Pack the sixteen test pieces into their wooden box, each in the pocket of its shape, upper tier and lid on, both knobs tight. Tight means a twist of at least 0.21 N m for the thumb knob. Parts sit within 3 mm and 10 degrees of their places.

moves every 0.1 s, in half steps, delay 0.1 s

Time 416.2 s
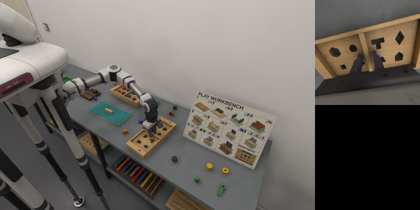C538 R488703434501600501436501423029e427628500

hold
hold
R500500500500500500477
hold
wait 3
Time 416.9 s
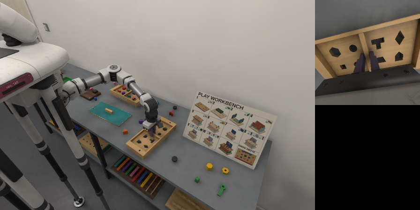C538 R488703434501600501436501423012e427628500

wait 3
R500490500
R500476502
R500444502
R499418506500498500500
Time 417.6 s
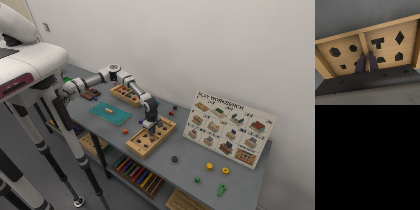C538 R488701435501600501436501423012e427627500

R490402522500490500500
R481400541500484500500
R472412563500476500500
R465430580500468500500
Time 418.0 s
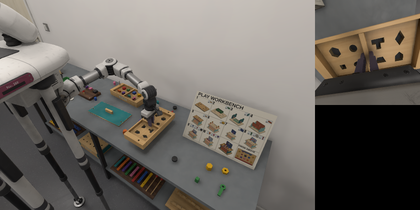C538 R485679441501600500443501418012e419614506

R461456589500466500500
R458476590500464500500
R458490590500464500500e423498544
R458496592500464502500
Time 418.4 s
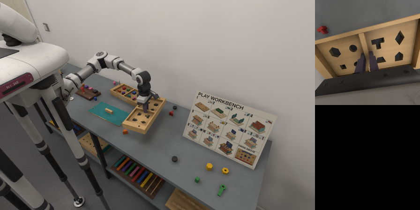C538 R477672458501600500464500407012e406611514

R458498592500464502500
R458496590502464500500
R458496590502466500500
R458498590500466500500
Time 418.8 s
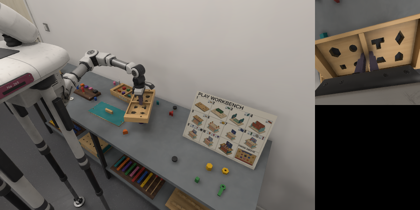C538 R468671478501600500490500400012e389611522

R458498590500464500500
R458498590500464500500
R458496590500464500500
R458496590502464500500
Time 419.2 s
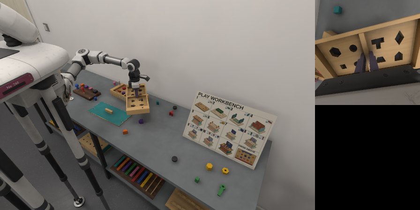C538 R459671498501600500517500402012e373610526

R458496592501464502500
R460498593500464500500
R460498591500464500500
R458500590502464500500
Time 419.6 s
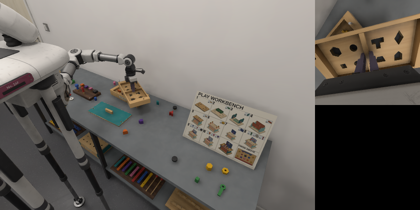C538 R450671518500600500544500410012e360610527

R458502590502464500500
R459502589500466500500
R463502579500470500500
R468502568502474500500e479514501
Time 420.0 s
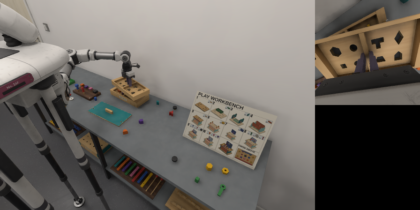C538 R441672538500600500566500425012e351611527

R477502548502480500500e489510501
R486500530500488500500
R494498515
R499498504500498500500
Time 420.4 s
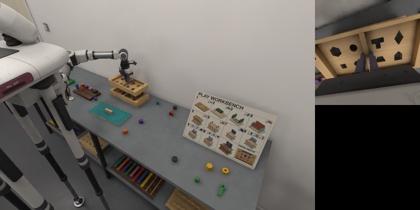C538 R436673549500600500577500436012e348613527

hold
hold
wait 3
R498498500
R498502500
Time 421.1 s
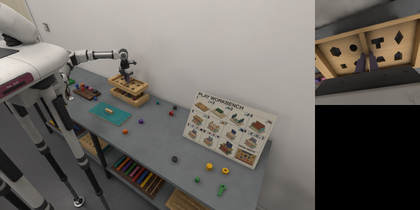C538 R436674550500600500578500437012e348613527

R500508500
R500514498
R500512498
R498508500
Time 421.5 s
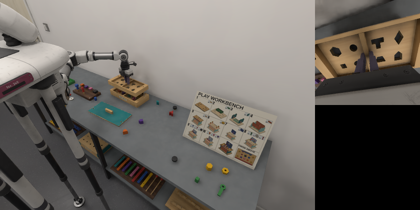C538 R436676550500600500578500437012e348614527

R500504500
hold
hold
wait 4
R498506500
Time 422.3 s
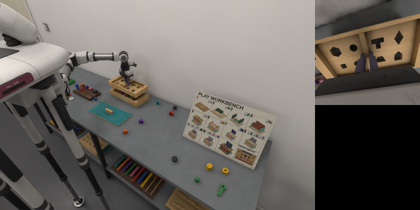C538 R436678550500600500578500437012e348615527

R500516500
R500530500
R500540500
R500538500
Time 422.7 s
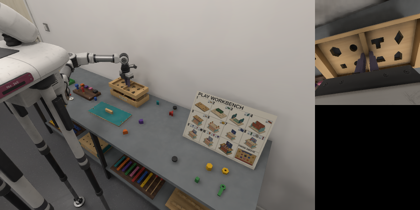C538 R436683550500600500578500437012e348617527

R500530500
R500516500
R500506500
hold
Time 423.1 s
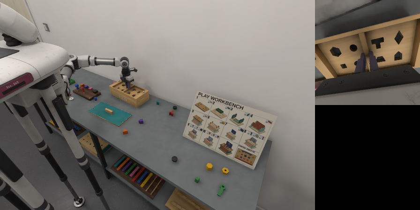C538 R436689550500600500578500437012e349620528

hold
R498500500500500500514
R498500500500500500510
hold
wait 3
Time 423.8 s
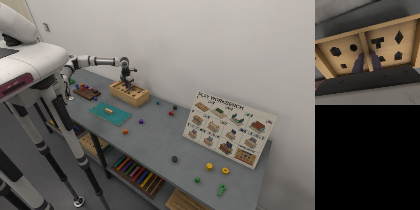C538 R436689550500600500578500437022e348620528

hold
hold
R500490500
R502476499
R505456497500502500500
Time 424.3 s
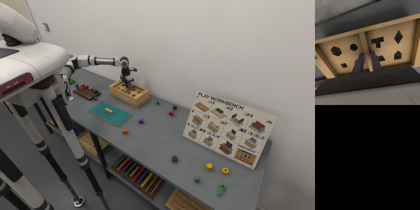C538 R436688550500600500578500437022e348620528

R514444495500508500500
R533452486500522500500
R556468475500538500511
R579486465500552500500
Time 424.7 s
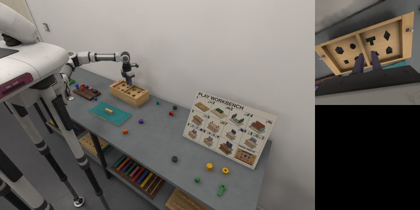C538 R441678547500600500570500428022e351615527

R593496458500562500500
R600500455500568500500
R603500454500568500500
R603502452500568498500
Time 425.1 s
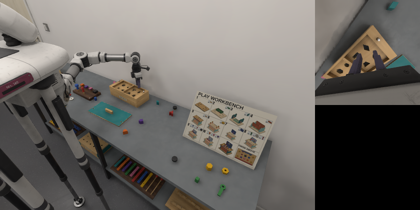C538 R461676538500600500529500404033e368616528

R601508454500568498500
R598526455500566500500
R596546456500564500500
R582566461500556498500
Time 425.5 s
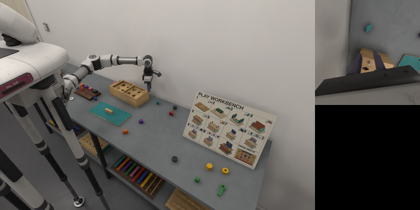C538 R486682527500600500473500404033e395621522

R563578471500544498500
R540578481500528498500
R521570491500514498500
R509554498500506498500
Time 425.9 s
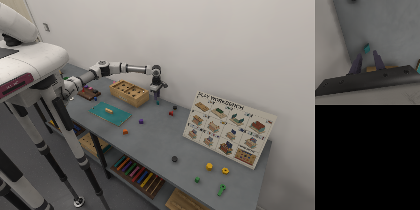C538 R495696522500600500452500412033e404629518

R502538500
R500522500
R500510500
hold
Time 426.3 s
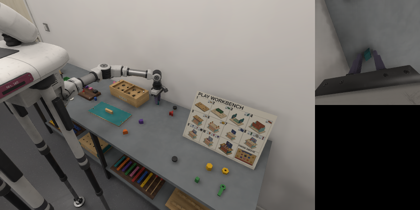C538 R496704522500600500451500413033e406633517

hold
hold
hold
hold
R500500500500500500477
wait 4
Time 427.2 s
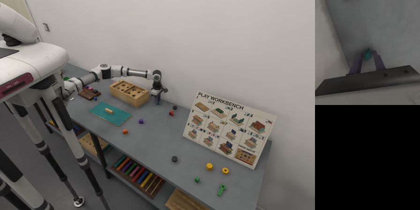C538 R496704522501600500451500413027e406633517

hold
hold
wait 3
R500490500
R500476500
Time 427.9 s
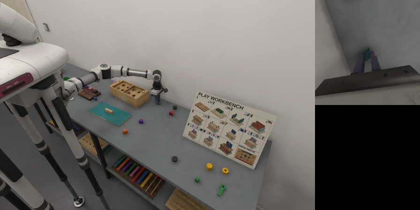C538 R496703522501600500451500413018e406633517

R498450501
R493424504500506500500
R477408511500520500500
R460406519500536502500
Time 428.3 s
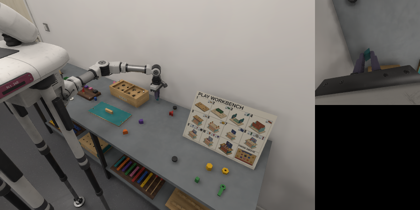C538 R495691523501600500448501415018e404628518

R438418532500556502500
R420432539500574502500
R409456543500582500500
R406478544500584500500
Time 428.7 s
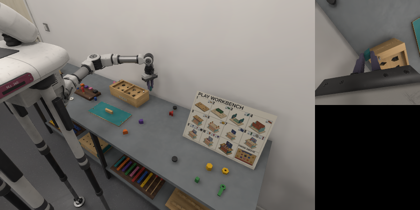C538 R477673531501600501411501454018e386618525

R413496542500580502500
R422508538500572502500
R441520528500554502500
R460526519500536502500
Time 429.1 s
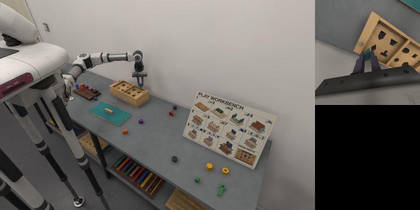C538 R462674538501600501400501500018e373618528

R479526511500520500500
R491522504500508500500
R498514501500502500500
R500508500
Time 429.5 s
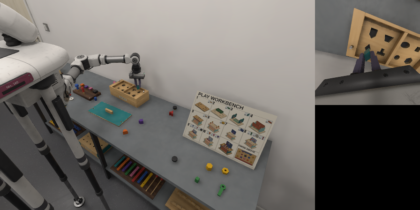C538 R458679540500600500401500514018e368621528

hold
hold
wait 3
R500504502
R500512502
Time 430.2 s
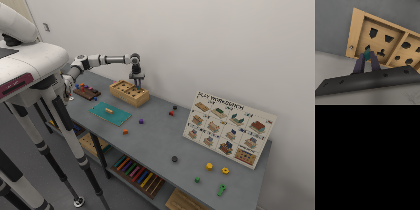C538 R458679540501600500401500514018e368622529

R500522502
R500528500
R500530500
R500528500
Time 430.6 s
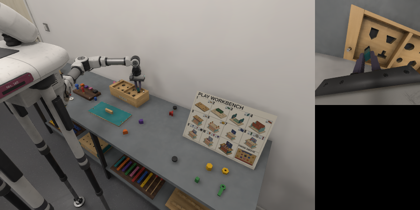C538 R458685541500600500401500513018e368625529

R500524500
R500520500
R500512500
R500506500
